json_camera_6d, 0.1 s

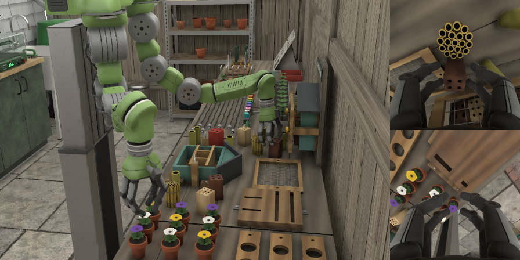R -125 192 1100, 4 93 36, -83 23 -52, 20, tips 19 -18 147, 18 18 147, -18 18 146, -18 -18 147. L 322 43 1840, 17 95 25, 58 -30 76, 54, tips 18 35 146, 18 -35 147, -18 -30 145, -18 30 145. Base. Camera 771, -3 -94 -35
{"right": {"position": [-0.125, 0.192, 1.100], "rotation": [0.562, 0.275, -0.780, -0.826, 0.228, -0.515], "gripper": 0.020, "thumb": [0.019, -0.018, 0.147], "index": [0.018, 0.018, 0.147], "middle": [-0.018, 0.018, 0.146], "ring": [-0.018, -0.018, 0.147]}, "left": {"position": [0.322, 0.043, 1.840], "rotation": [-0.799, -0.017, 0.601, 0.577, -0.300, 0.760], "gripper": 0.054, "thumb": [0.018, 0.035, 0.146], "index": [0.018, -0.035, 0.147], "middle": [-0.018, -0.030, 0.145], "ring": [-0.018, 0.030, 0.145]}, "base": [0.000, 0.000, 0.000]}

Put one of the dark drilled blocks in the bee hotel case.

{"right": {"position": [-0.125, 0.192, 1.100], "rotation": [0.562, 0.275, -0.780, -0.826, 0.229, -0.515], "gripper": 0.020, "thumb": [0.019, -0.018, 0.147], "index": [0.018, 0.018, 0.147], "middle": [-0.018, 0.018, 0.147], "ring": [-0.018, -0.018, 0.147]}, "left": {"position": [0.322, 0.035, 1.837], "rotation": [-0.799, -0.017, 0.601, 0.577, -0.299, 0.760], "gripper": 0.055, "thumb": [0.018, 0.035, 0.146], "index": [0.018, -0.036, 0.147], "middle": [-0.018, -0.033, 0.146], "ring": [-0.018, 0.034, 0.146]}, "base": [0.000, 0.000, 0.000]}
